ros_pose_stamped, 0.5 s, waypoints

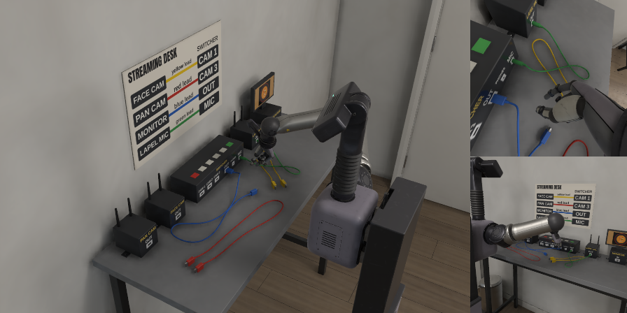R 485 -268 88, 44 43 -79, -24 -79 -56, 4, tips 18 34 104, 18 67 105, 4 34 54, -8 32 49. Base. Camera -260 1089 1164, 43 -71 -56, -85 -52 0
pose: {position: {x: 0.4846, y: -0.2682, z: 0.0879}, orientation: {x: -0.929, y: 0.180, z: -0.185, w: 0.265}}
gripper: {position: 0.0036}
thumb: {thumb_x: 0.0179, thumb_y: 0.0342, thumb_z: 0.1043}
index: {index_x: 0.0181, index_y: 0.0672, index_z: 0.1053}
middle: {middle_x: 0.0043, middle_y: 0.0335, middle_z: 0.0539}
ring: {ring_x: -0.0081, ring_y: 0.0319, ring_z: 0.0492}
base: {forward: 0.0000, left: 0.0000, turn_left: 0.000}

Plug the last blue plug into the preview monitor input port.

pose: {position: {x: 0.4711, y: -0.2272, z: 0.0795}, orientation: {x: -0.853, y: 0.440, z: -0.244, w: 0.142}}
thumb: {thumb_x: 0.0185, thumb_y: 0.0340, thumb_z: 0.1046}
index: {index_x: 0.0181, index_y: 0.0673, index_z: 0.1053}
ring: {ring_x: -0.0082, ring_y: 0.0322, ring_z: 0.0492}
base: {forward: 0.0001, left: 0.0000, turn_left: 0.000}
